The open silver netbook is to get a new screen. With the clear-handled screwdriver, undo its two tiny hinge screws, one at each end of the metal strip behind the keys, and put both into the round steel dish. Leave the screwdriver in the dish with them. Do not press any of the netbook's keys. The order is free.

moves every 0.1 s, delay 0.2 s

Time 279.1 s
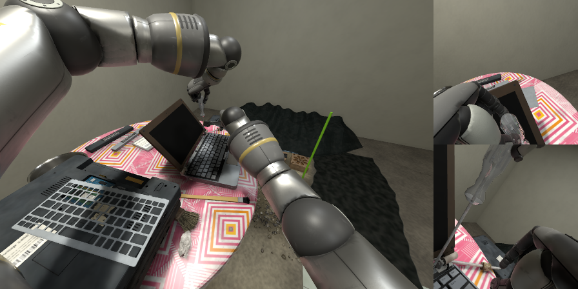C538 R504578388487590541503459591007t513525605i513553606m506537562r492534555l482533550e538559277 L484548383503593536599503484007t513475604i515448606m505462552r491464547l482465543e442500317

L499504501
L500503500501500500500
L499503501501506501500
L499502502501514501500
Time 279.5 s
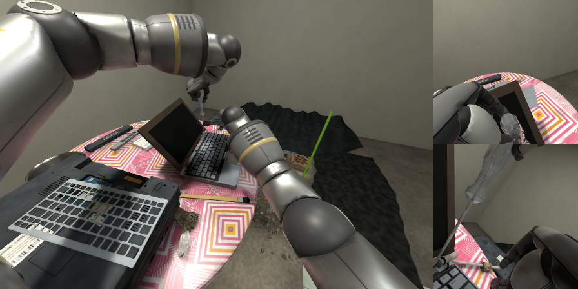C538 R503577388487590541503459591007t513525605i513553606m506537562r492534555l482533550e539559277 L483547383503593537599503484007t513475604i515449606m505462552r491464547l482465543e441502318

L499502501500518500500
L499503501500519500500
L499502501501519501500
L499502501501520501500
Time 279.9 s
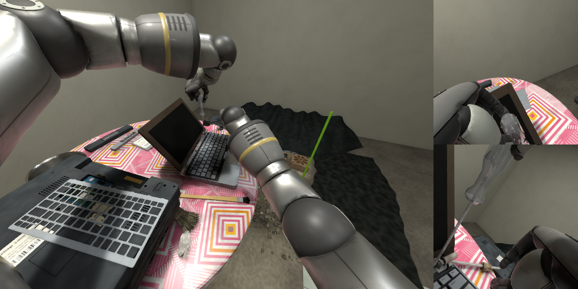C538 R503577388487590541503459591007t513525605i513553606m506537562r492534555l482533550e539559277 L483547383510593536593504463007t513475604i515449606m505462552r491464547l482465543e433501316

L499502501501519501500
L498501501501519501500
L499501501500519500500
L499502501500519500500
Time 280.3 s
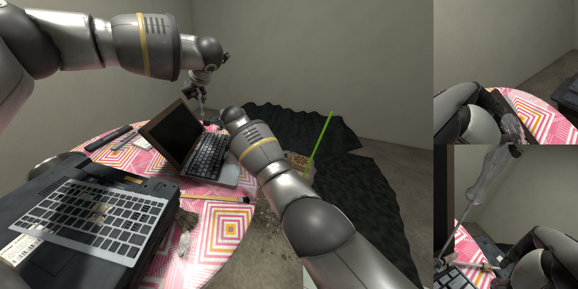C538 R503577388487590541503459591007t513525605i513553606m506537562r492534555l482533550e539559277 L483547383519593533578506438007t513475604i515449606m505462552r491464547l482465543e424501313

L500501501501520500500
L500501501501520500500t499483494i502516494
L500501501501519501500
L500501501500519501500t497482494
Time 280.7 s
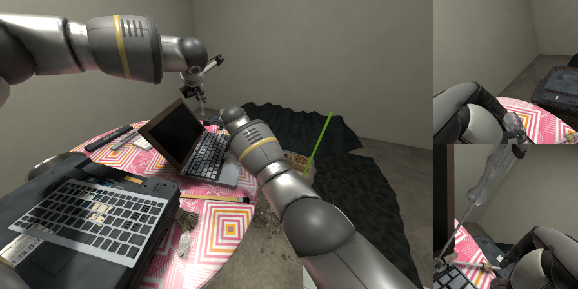C538 R503577388487590541503459591007t513525605i513553606m506537562r492534555l482533550e539559277 L483547383527593526556507417007t521475604i514450605m505462552r491464547l482465543e415503310

L500501501500519500500
L499502501500519500500
L500502501500519501500
L500502501500519501500
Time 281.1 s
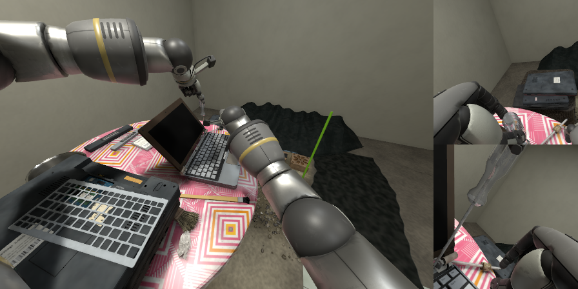C538 R503577388487590541503459591007t513525605i513553606m506537562r492534555l482533550e539559277 L483547383532593518529508405007t519475605i514449605m505462552r491464547l482465543e409505308

L500502501500519500500t498483494
L499502501500519500500
L500501501500519501500
L500501502500519501500
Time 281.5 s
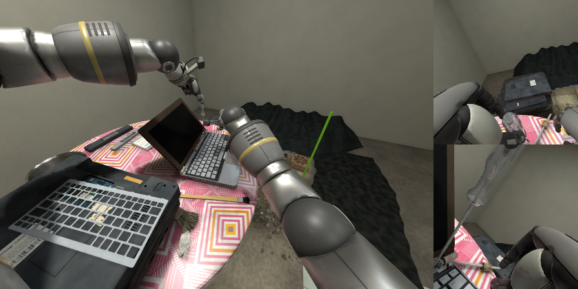C538 R503577388487590541503459591007t513525605i513553606m506537562r492534555l482533550e539559277 L483547383535593509500509400007t518475605i514449605m505462552r491464547l482465543e405507306

L500501501500520501500t498483494
L500501501501520501500
L501502501501519501500
L501502501500519501500
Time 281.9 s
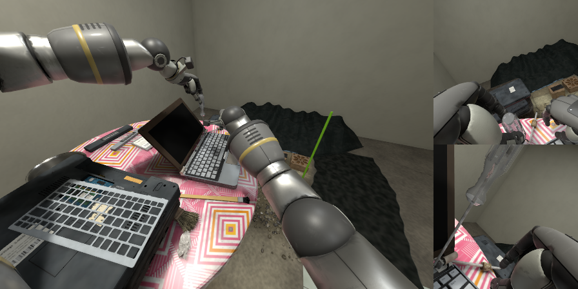C538 R503577388487590541503459591007t513525605i513553606m506537562r492534555l482533550e539559277 L483547383535594499471510405007t517475604i514449605m505462552r491464547l482465543e405509306

L501501501500519501500
L501501501500519501500
L501502501500520501500
L501502501501520501500
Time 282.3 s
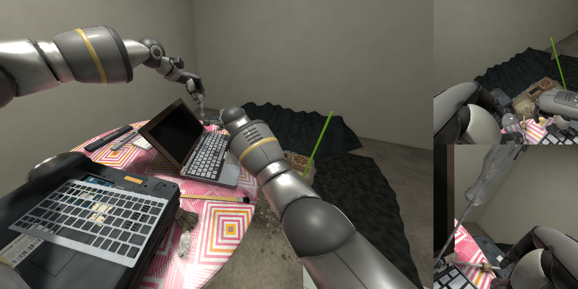C538 R503577388487590541503459591007t513525605i513553606m506537562r492534555l482533550e539559277 L483547383532594490445510417007t516475604i514449605m505462552r491464547l482465543e408513308

L501502501501519501500
L501501501500519501500t499483494i502517493
L501501500500520501500
L501502500501520501500
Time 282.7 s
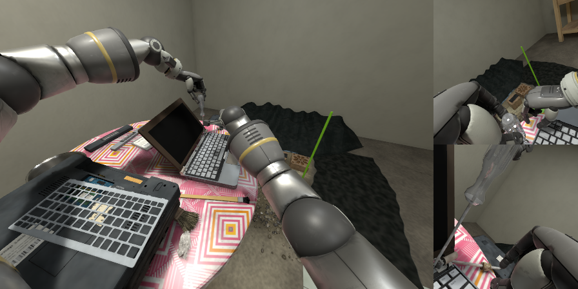C538 R503577388487590541503459591007t513525605i513553606m506537562r492534555l482533550e539559277 L484547384527595482423510437007t516475604i514449605m505462552r491464547l482465543e414515313

L501501500501519502500
L501501501500519502500
L501502501500520501500
L501502500500519501500
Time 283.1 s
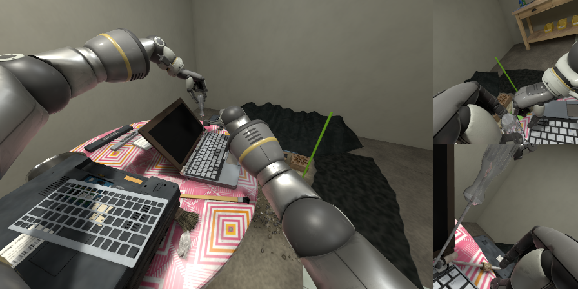C538 R503577388487590541503459591007t513525605i513553606m506537562r492534555l482533550e539559277 L484547383519595476408509463007t515475604i514449605m505462552r491464547l482465543e426516317

L501501500501512501500
L501501500500505501500
hold
hold
